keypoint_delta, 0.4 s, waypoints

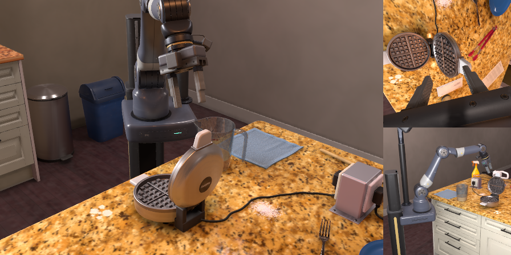R 2 364 928, 19 88 -43, 80 -39 -45, 60. Camera 682, 1 43 90, 100 -2 0

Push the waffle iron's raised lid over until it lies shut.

R529514459497493482487484475
